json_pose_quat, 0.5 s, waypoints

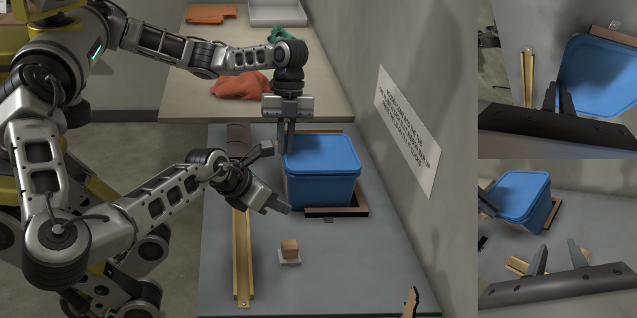R 477 -191 111, 64 39 -67, 52 -85 0, 40. L 508 -19 134, -3 -28 -96, 100 1 -4, 8. Base. Camera 382 -999 716, 2 85 -53, 100 -2 0
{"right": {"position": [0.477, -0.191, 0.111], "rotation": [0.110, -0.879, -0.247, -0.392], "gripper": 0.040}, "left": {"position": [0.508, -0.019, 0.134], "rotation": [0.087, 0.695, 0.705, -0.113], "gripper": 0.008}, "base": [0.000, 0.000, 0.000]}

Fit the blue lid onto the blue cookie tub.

{"left": {"position": [0.509, -0.019, 0.146], "rotation": [0.088, 0.696, 0.705, -0.107], "gripper": 0.023}}
